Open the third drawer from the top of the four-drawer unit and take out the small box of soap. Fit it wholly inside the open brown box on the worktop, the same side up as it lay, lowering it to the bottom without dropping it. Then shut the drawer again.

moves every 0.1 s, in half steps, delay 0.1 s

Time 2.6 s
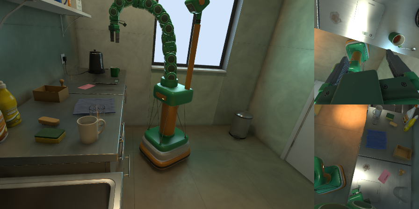C523 R411524626500600500441500580094e478446632

hold
R505506493500498502500
R514520480502496502500
R525536466503494505500
R535550452503492507500
R539558442502488509500
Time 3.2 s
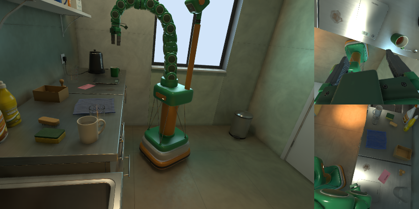C523 R414529621497600501438497578094e482447629

R544566439504488509500
R549566436504488509500
R549568434502486511500
R547568435502486509500
R545566433502488509460
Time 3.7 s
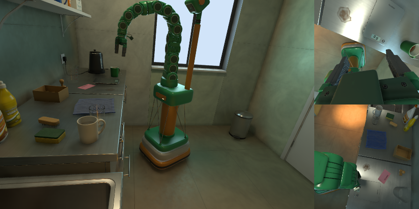C523 R427548604488599504430489570094e495451617

R545566433502488511460
R549568434502488509460
R547566433504486509467
R547568433502486509500
R545566433502486509500
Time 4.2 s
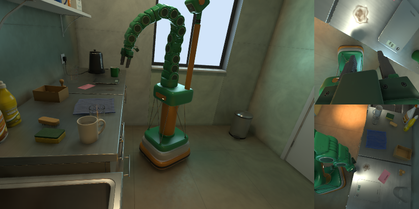C523 R439565587479598506424480562054e505459601

R547568431502488509500
R547566433502488509500
R547566433502486509500
R547570431502486509500
R547570431502486509500
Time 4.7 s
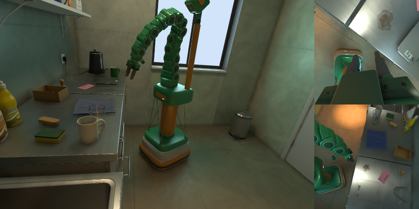C523 R452585567469595506419470550040e515470583

R544568429502486511500
R541568430504486511500
R540570428504486509500
R538572428504486509500
R536572427504484509500
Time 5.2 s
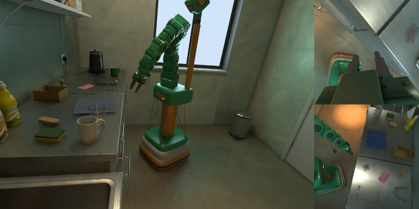C523 R464604548459591506417460538040e528487562

R534572425502484511500
R532574425502486509500
R528572424503488507500
R525574421502488509500
R522572423502486509500
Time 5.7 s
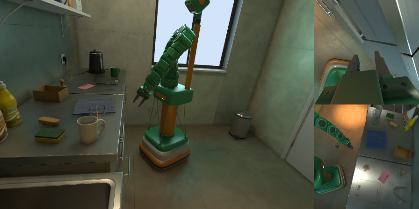C523 R472624528450586504417451526040e543509543

R521574422503486507500
R519574420503486507500
R514576423504486509500
R511574419504486509500e505588472
R509576420502486509500e483578472
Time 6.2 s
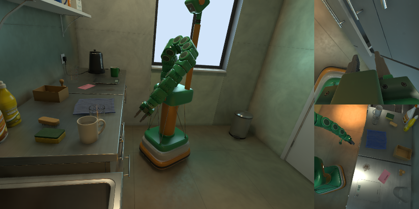C523 R477642510443582501419443515040e553535532

R506572424502488509500e469566470
R506570426502486509500e458560466
R505562430502486509500e452554465
R505560432503488507500e449554466
R502554435501490506500e449552466
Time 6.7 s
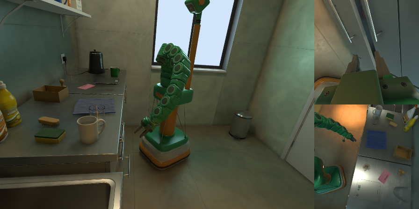C523 R480661490436577497423436503040e545553524

R501552439501490506500e456554465
R500550443501488508500e460556464
R498554447501488508500e466560463
R495558448501490508500e469564460
R490566455501492506500e469570460
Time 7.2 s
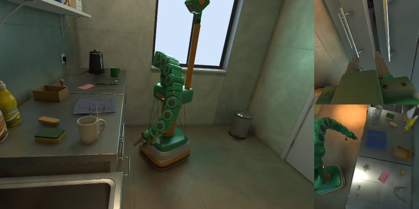C523 R482678473431572492428431493040e534568514

R482572464e463576471
R480570476500498502500
R480558486
R481536494
R488516498
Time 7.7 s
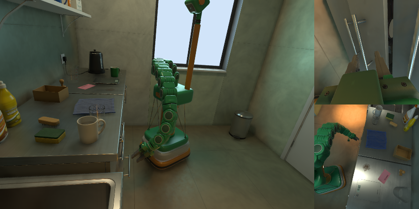C523 R479695467430571491430429490040e526587507

hold
hold
hold
hold
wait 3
R490518498
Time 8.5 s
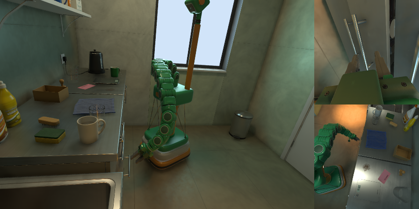C523 R478696466430571490430429490040e524589507

R478540496
R469550494
R466552496
R468544496
R476528496
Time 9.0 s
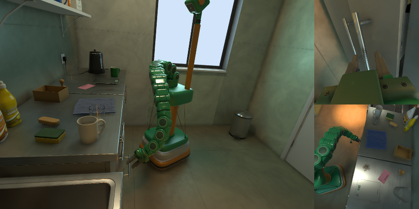C523 R471707465430570491430429490040e517600507

R486516497
hold
hold
R500500502500498500460
hold
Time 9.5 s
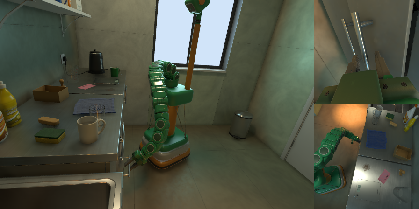C523 R468710465430571490430429490040e514604507

R500500500
hold
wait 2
R500498500
R510498500
R524498502
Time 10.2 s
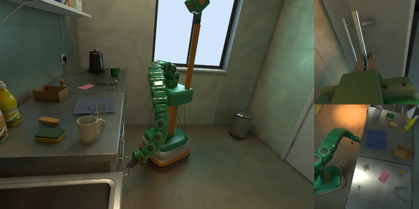C523 R468710465430571490430429490012e514604507

R542498506
R552498506
R562498507e557486490
R574498508e569484488
R588498510e572490497
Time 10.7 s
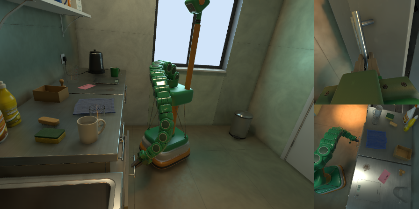C523 R478710466430570490430429490012e522603507

R597498512
R599498512
R602498511
R600498510
R600498510
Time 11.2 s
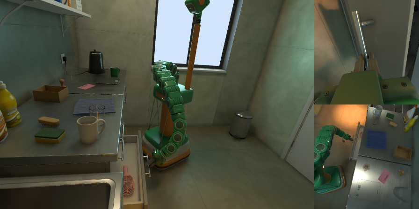C523 R500710470430570491430429490012e540603508

R600498510
R600498510
R602498511
R598500510
R596500510
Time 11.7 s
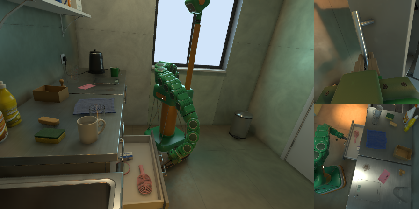C523 R526710474429570492431429490012e556606512

R588500508
R582500507496496497500e568494507
R580500507e582482499
R572500505e577482500
R562498503e567488502
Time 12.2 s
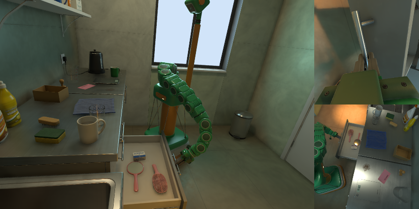C523 R549710477429570492430429490012e574607514

R551498501e554490504
R539498499e542492504
R525498497e526494505
Re511494504
R503498494
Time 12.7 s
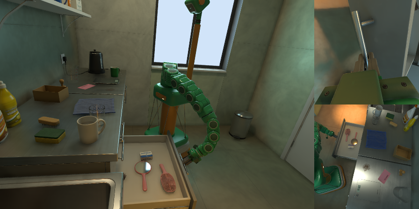C523 R563710479430571492430429490012e586606514

hold
R500500500500500500500
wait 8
R500500500500500500522
hold
hold
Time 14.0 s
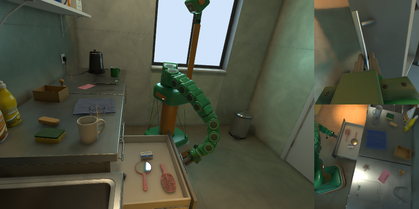C523 R563710479430571492430429490021e586606514

hold
R506494499498498500500
R520480500496496499500e528472503
R526460501496500499500e540450503
R520436504494506499500e531430506
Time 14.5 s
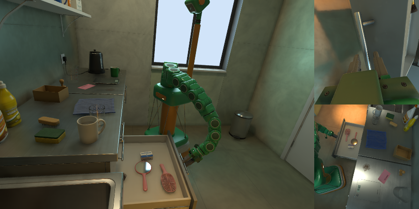C523 R565709479430571490430429489034e589603515

R505422505491510496500
R480420507489512496500
R460422505489516496500
R450426505489516496500
R443432512487518495500
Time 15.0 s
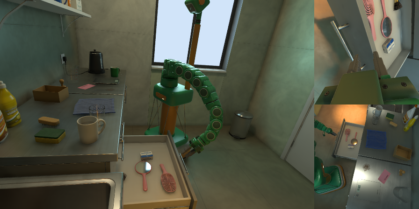C523 R562687481432572490427432504034e592582517

R441440513485520495540
R440456515481522494540
R444474518479524494539
R450486517477528492500
R456496516477530492500
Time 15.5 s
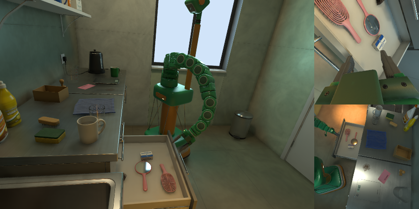C523 R548676484434574491426438527068e588565521

R456502516477528492500
R456506518475528491500
R454512518475528491500
R449516521477528494500
R449518521475528491500e475506502
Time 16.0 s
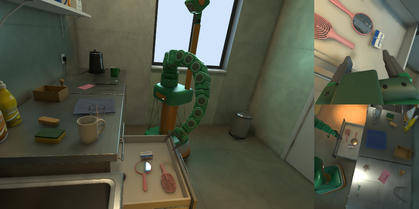C523 R534677489438578491435455561078e582562523

R449516521475528491500
R451516521475528491500
R454516520475526491500e475508505
R458514517475526491500e478506500
R465512514475528491500e480506498
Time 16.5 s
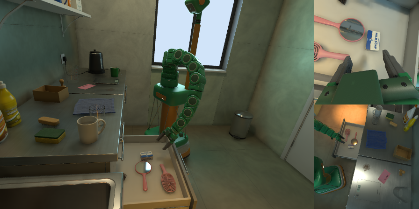C523 R521682494442580488451477584078e575565524

R468510510475528491500e480506500
R468514510479524492500e479512504
R459522513483520495500e469520504
R455528512489514496500e461526501
R460532507493508497500e460528497
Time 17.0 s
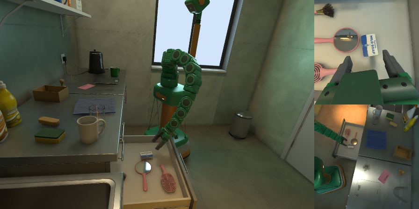C523 R512686498444582486470496595078e568568525

R473526503494504499500e468524496
R487514502e484514499
hold
hold
R490516498
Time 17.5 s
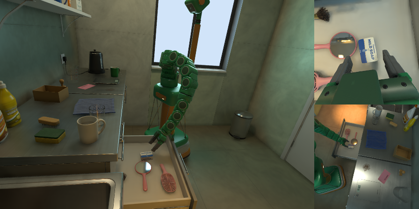C523 R506692499444582485474500597078e562573524

R482536497500498500500e463528489
R476548496e450536483
R472550495e444540482
R475550493e444542484
R475546491498498500497e445540490
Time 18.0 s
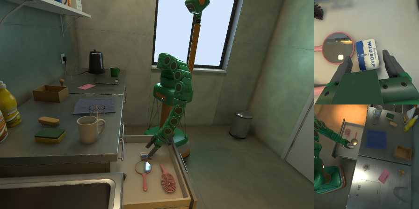C523 R500702498444582485474499596078e552580521

R479540494
R484530499500500500497
R490514498500500500497
hold
R500498500500500500497
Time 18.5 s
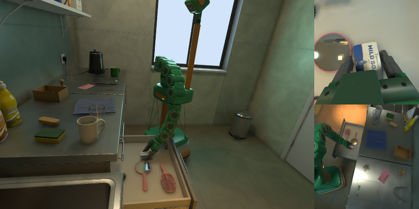C523 R496710496445582485473500596072e541588519

R500498500500500500500
R502500500500500500497
hold
R500500500500500500497
hold
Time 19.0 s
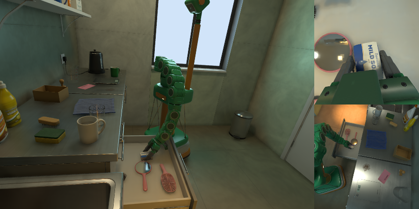C523 R496710496445582485473500596063e541588519

R500500500500500500497
hold
R500500500500500500497
hold
R500500500500500500497
R500500500500500500497
hold
R500500500500500500497
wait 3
R500480500
R500460500
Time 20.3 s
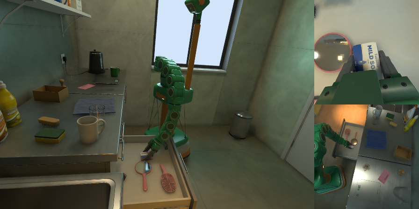C523 R496710496444582485473500596060e541588519

R498436500
R500416502500500500500
R502400500
R500390502
R497386506
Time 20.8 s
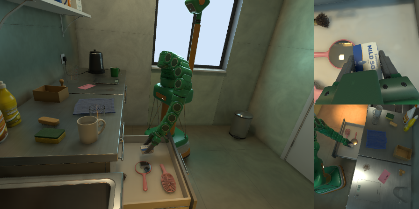C523 R496692497445582484473500596060e552573521

R494386509502502500500
R494386511502506500500
R491388515502508500500
R491388515
R491388515502506502500e474386518
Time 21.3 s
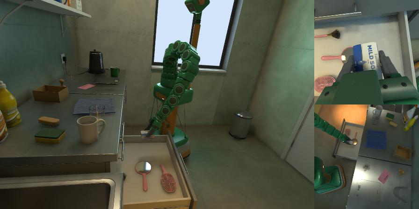C523 R495664498445582485475501597060e557545523

R491388517502506502500e463384522
R491388515500506500500
R491390515502506500500
R489386514502506502500
R487390514
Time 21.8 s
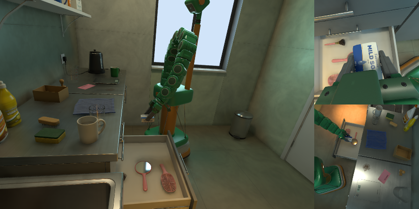C523 R492631502444582488480501598060e548513531

R485390516502506500500e447404555
R481390515502506500500e438408558
R471390515502506502500e438416560
R457396512502506502500
R445402510500506500500
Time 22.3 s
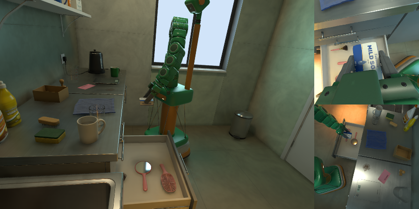C523 R489605506444582490483500599060e534488547

R429414507500506500500
R417424507502506502500
R405442507502506502500e425478529
R396458503e421490520
R390472500500504502500e422500512
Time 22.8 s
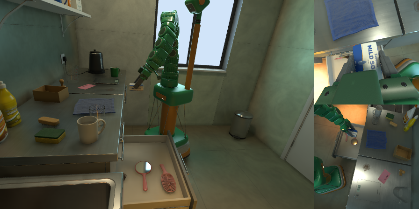C523 R468580508444583493488500599060e515475559

R388484500500504502500e424508504
R389494498e425516498
R387498495500502502500e425520496
R385500495500502502500e426524494
R385502495500502502500e428526493
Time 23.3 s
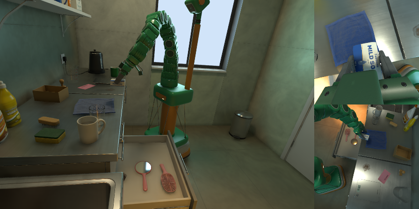C523 R438576507444582495491500600060e493478561

R387502493500502502500e430528491
R387504495500502502500e430532491
R387500495500502502500
R389504496500502502500
R387502493500502502500
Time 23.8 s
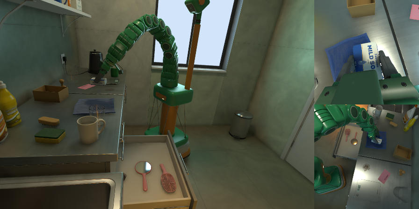C523 R408577506444583497494500600060e474486560

R389504496500502502500
R387504495500502502500
R387502493
R394502492500502502500
R397502495499504504500e453550459
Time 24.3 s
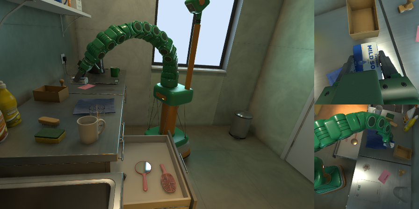C523 R378577504444583498496500600060e459498553

R407508495e448546464
R418512491500500502500e451550469
R427510488
R439510491
R459508492
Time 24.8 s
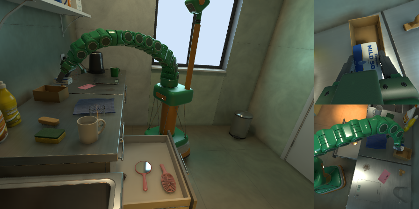C523 R354579503444583499498500600060e446512543

R478508496
hold
hold
hold
hold
R486504501
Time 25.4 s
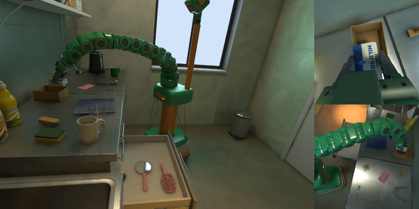C523 R348580502443582499498500600060e443517541

R469510504500502500500
R456516508500504500500
R454520506
R456530506500502500500
R460540505500502502500
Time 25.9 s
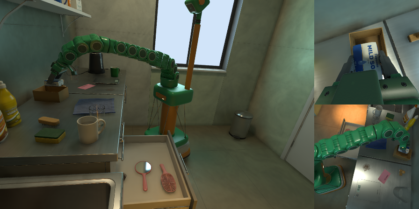C523 R340584503443582500500500600060e436528539

R477552502
R494558501
R500556502
R502550498
R500540500
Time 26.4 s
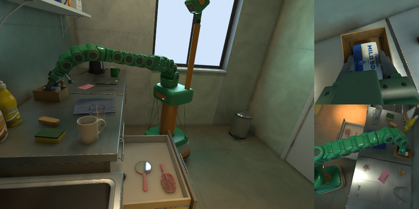C523 R335598504443582500500500600060e432540538

R502534500
R500524500
R500516500
R500508500
hold
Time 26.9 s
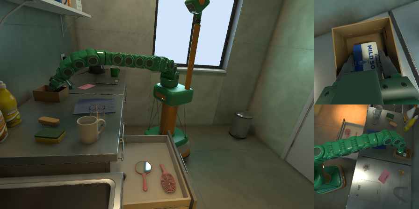C523 R334606504442582500500500600060e432544538

hold
hold
R500498500500500500500
hold
hold
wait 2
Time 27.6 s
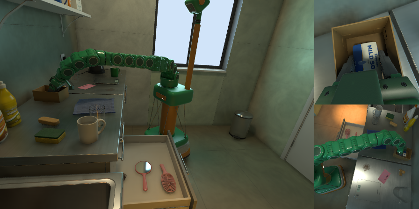C523 R334606504442581500501500600060e432544538

R500500500500500500508
hold
hold
hold
R502496500
R504484501500500498500
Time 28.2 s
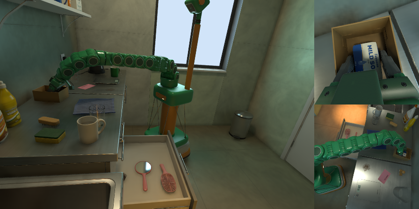C523 R334606504442581500501500600068e432544538

R508468501
R512448500
R516436499
R516426499
R516428501
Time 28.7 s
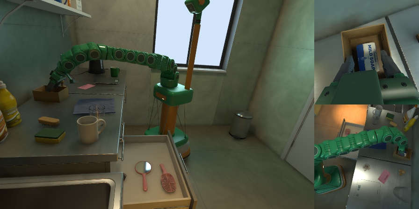C523 R337594504443582500500500600068e434536539

R514436501
R512450500
R506472499
R502492500
hold
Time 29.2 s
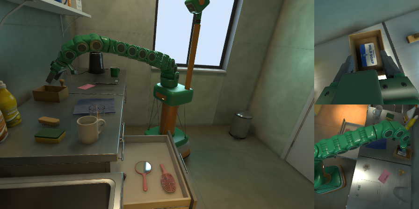C523 R340581504443582500500500600068e437526539

hold
hold
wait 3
R526500501502498500500
R551500497504494501500
R569498492506492501500
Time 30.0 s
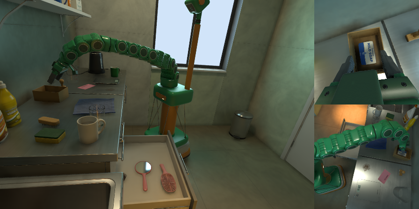C523 R344581504442582500499499600068e439524540

R572496497508492501500
R578498494508490501500
R584500497508490501500
R593496493508490501500
R599498494510490500472
